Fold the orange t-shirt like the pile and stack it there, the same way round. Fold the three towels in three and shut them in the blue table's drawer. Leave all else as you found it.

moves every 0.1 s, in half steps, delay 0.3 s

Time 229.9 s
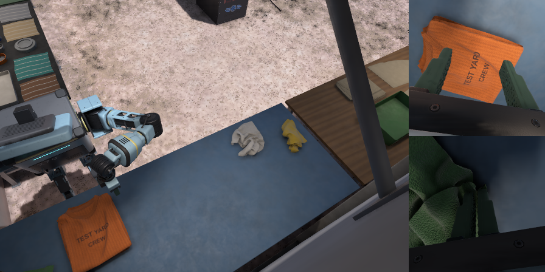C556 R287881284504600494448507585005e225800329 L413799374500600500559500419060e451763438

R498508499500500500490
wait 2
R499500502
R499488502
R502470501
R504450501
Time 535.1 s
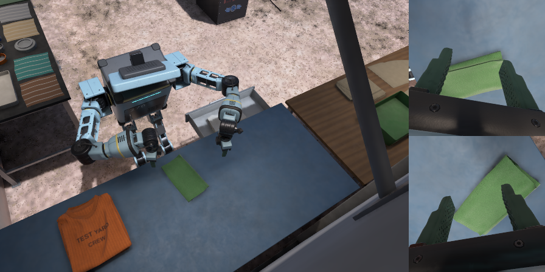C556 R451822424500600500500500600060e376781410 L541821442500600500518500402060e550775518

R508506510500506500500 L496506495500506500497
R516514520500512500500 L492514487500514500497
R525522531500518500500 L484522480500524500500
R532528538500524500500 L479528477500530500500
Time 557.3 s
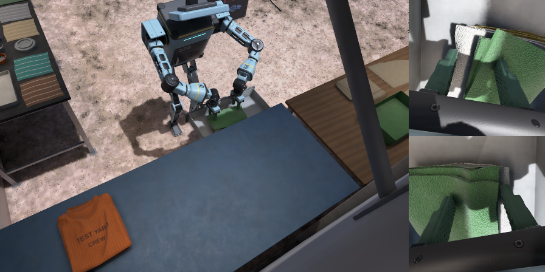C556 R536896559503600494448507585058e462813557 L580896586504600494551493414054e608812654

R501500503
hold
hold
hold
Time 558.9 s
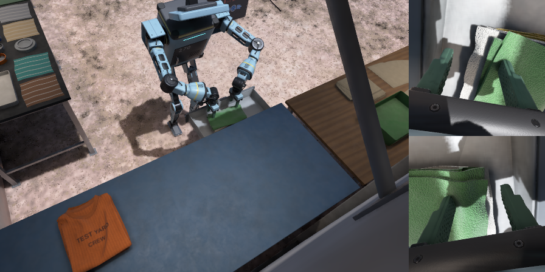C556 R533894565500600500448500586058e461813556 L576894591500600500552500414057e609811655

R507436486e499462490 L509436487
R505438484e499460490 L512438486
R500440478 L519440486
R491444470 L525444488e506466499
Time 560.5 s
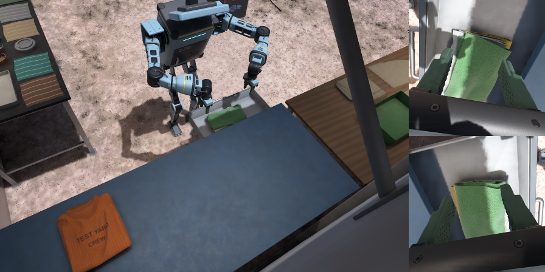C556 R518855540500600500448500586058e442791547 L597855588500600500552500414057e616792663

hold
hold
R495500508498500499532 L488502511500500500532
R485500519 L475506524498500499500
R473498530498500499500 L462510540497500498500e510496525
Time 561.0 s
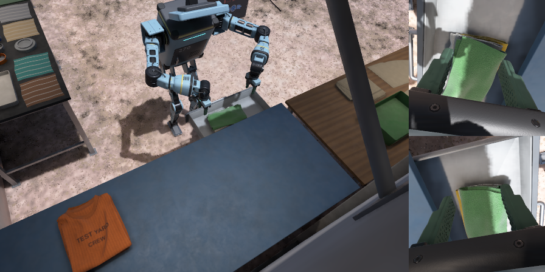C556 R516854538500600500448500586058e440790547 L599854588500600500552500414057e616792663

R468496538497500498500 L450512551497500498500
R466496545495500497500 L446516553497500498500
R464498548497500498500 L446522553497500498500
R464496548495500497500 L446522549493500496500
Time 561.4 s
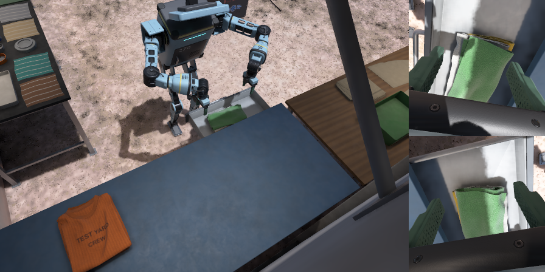C556 R513854542501600499448501586090e436790547 L594855593501600499551498414086e618792667

R464494548492500495500 L445524547492500495500
R464494551489500495500e460490502 L444528545489500495500
R465496549489500495500e469490504 L448530540489500495500
R473498542491500496500 L459526530492500495500
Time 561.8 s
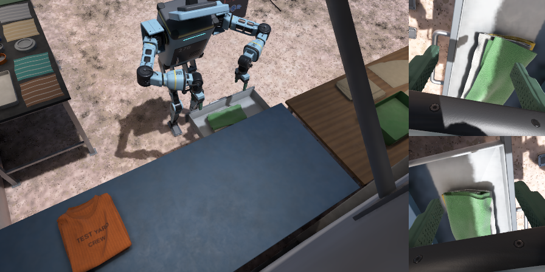C556 R505853552503600495448506585090e426790547 L582859604504600494551493414089e619794673

R480498530493500496500 L470522521493500496500
R488500514497500498500 L483512511
R497500505
hold
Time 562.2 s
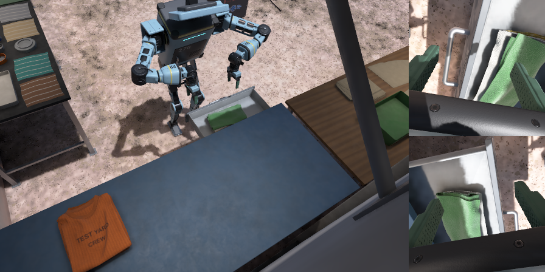C556 R498852562508599487449516585090e419788548 L571865612508599487551485415089e619798675

hold
L489510505497500498460e499500494
L476520511493500496460
L464530515492500495460
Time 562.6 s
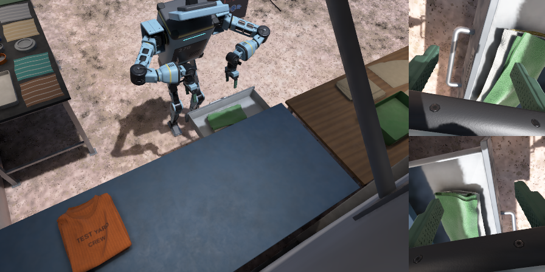C556 R496852564509598485449518584090e418789548 L569867614509598485551483416089e619799675

L456540519488500492466
L451546520484500492500
L450546517484500492500
L456548509482500491500
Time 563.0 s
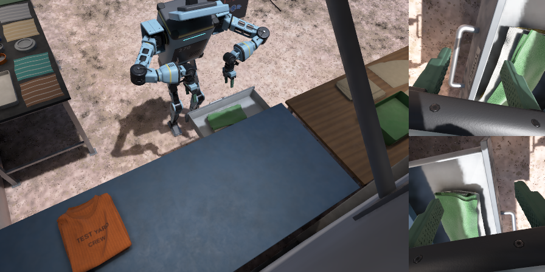C556 R496852564509598485449517584090e418789548 L565871616512598481550478416055e618802672

L461550501480500487500
L468546494477500485500
L477538487474500485500e466550475
L482534483472500484500e467544478
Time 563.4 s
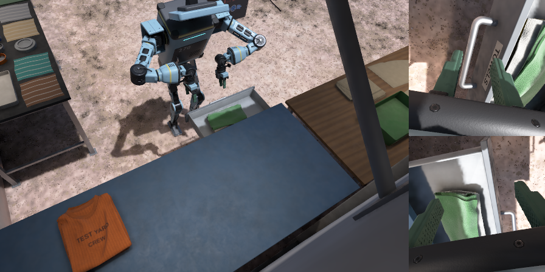C556 R496852564509598485449517584090e418789548 L553882619520593468548462421035e611817665

L484532485472500484500e464544481
L484530485472500484500
L487530484472500484500
L487532484472500484500
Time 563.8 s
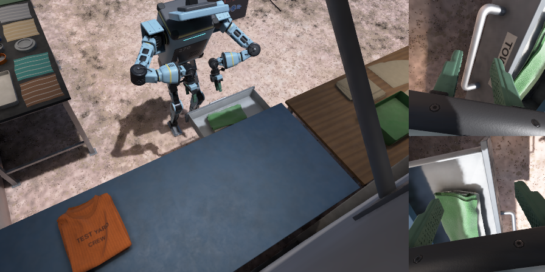C556 R496852564509598485449517584090e418789548 L549890616529583453543445429035e605825661

L490534482474500485500e463546502
L505536470477500487500e474540514
L519538460482502488500
L523532462487502491500
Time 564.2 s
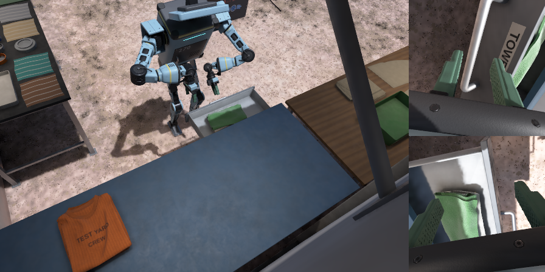C556 R496852564509598485449517584090e418789548 L545897613538568437535426442035e597835658

L519522472493500496500
L510510485497500498500
hold
hold
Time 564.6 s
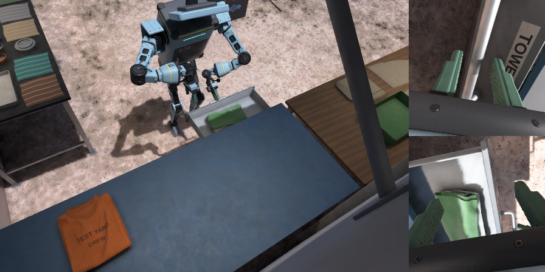C556 R496852564509598485449517584090e418789548 L548904606543554428528416453035e593841660

L500500500502500501464
hold
hold
hold
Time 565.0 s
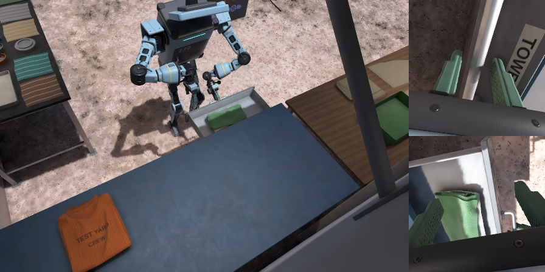C556 R496852564509598485449517584090e418789548 L549906604544553427527415455035e592841659

hold
L500500500
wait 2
L504500493
L510500485
L518500473
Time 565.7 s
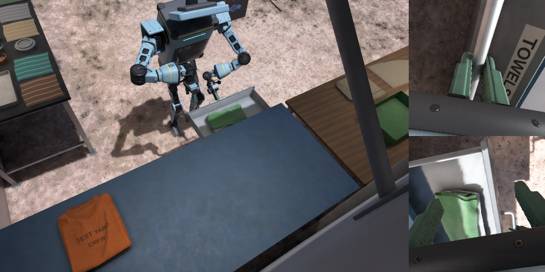C556 R496852564509598485449517584090e418789548 L549906604544554428527416454013e592841659

L520500465
L523500462
L524500463e504484486
L523500465
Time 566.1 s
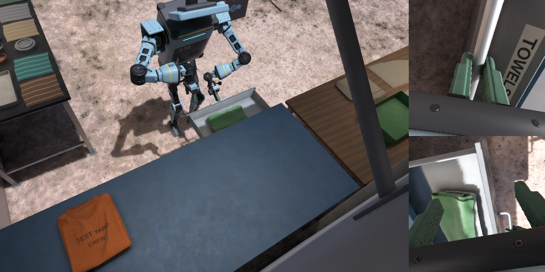C556 R496852564509598485449517584090e418789548 L551906600544554428527416454013e593840659

L523500465
L523500465
L523500465
L523500465
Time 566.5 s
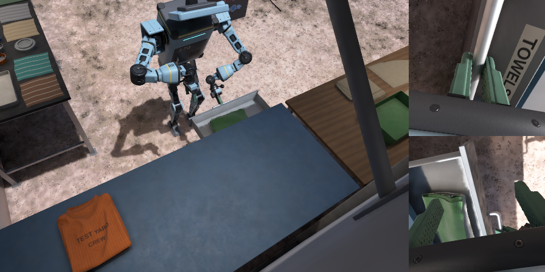C556 R496852564509598485449517584090e418789548 L556906592544554428527416454013e594837657

L523498465e502488487
L523498465e502486487
L526498464e500488488
L525498466e501490491
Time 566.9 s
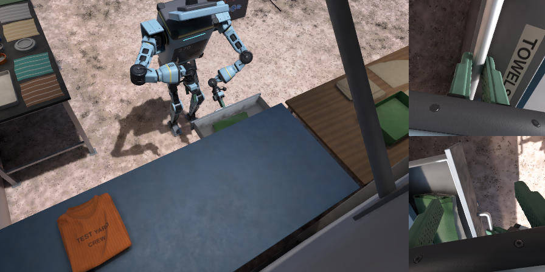C556 R496852564509598485449517584090e418789548 L560906585544554428527416454013e595835655

L525498466e501492491
L525498466e499492490
L526498464e499492490
L526498464e497492491
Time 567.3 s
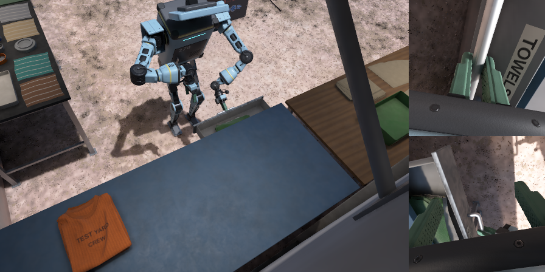C556 R496852564509598485449517584090e418789548 L565906577543554428527416454013e595832652

L525498466e497492491
L526498467e497492491
L526498467e498494489
L523498472e498494492
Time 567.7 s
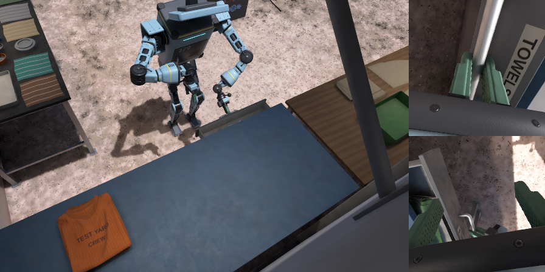C556 R496851564509598485449518584090e418789548 L569906570543554428527416454013e594831650

L518498480e499496494
L513498492
L508498498
hold
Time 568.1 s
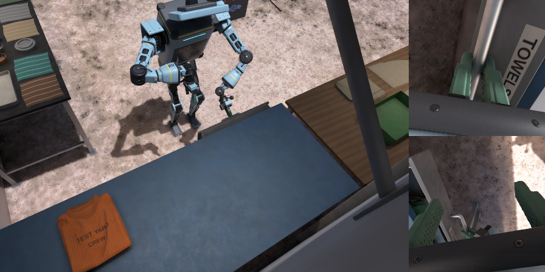C556 R496852564509598485449517584090e418789548 L573906564543554428527416454013e593830647

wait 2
L511498495
L513498487
L519498479
L520498473
L521498471
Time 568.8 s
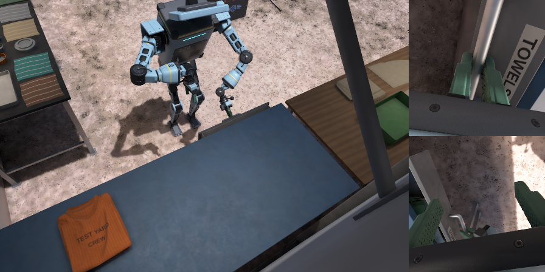C556 R496852564509598485449517584090e418789548 L573906563543554428527416454013e592830647

L520498470
L520498470
L518498469
L517500470e487496484
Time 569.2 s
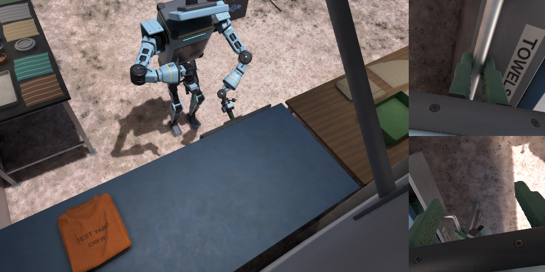C556 R496852564509598485449517584090e418789548 L576906557543554428527416454013e591829645

L516500472e487496484
L513500477e489498488
L509500482
hold
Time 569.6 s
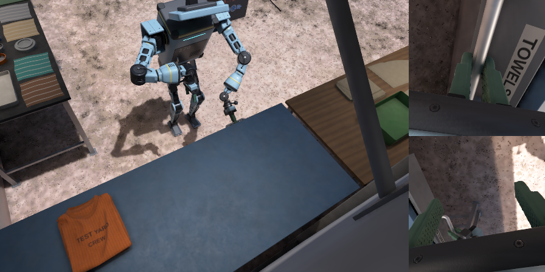C556 R496852564509598485449517584090e418789548 L580906551543554428527416454013e589829642

hold
hold
L499500497
L501500496
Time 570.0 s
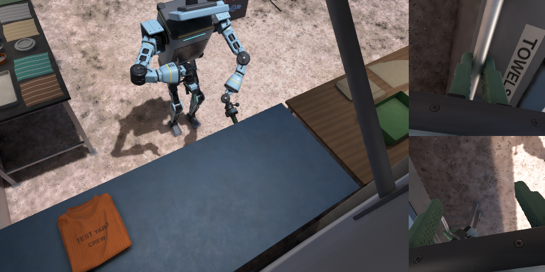C556 R496852564509598485449517584090e418789548 L582906547543554428527416454013e587828640

L502500494
L504500491
L504500491
L504500491
hold
L502500494
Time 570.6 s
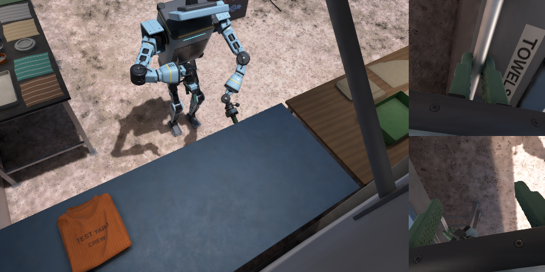C556 R496852564509598485449517584090e418789548 L583906546543554428527416454013e587828640

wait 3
L503500492
L506500487
hold
hold
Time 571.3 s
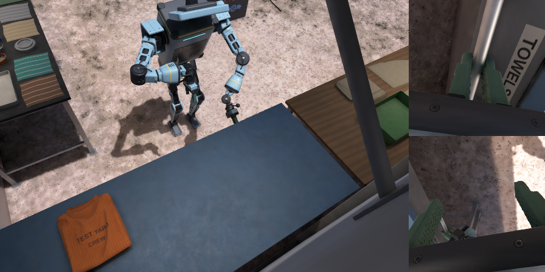C556 R496852564509598485449517584090e418789548 L583906545543554428527416454013e586829640

hold
L503500492
L502500494
L501500496
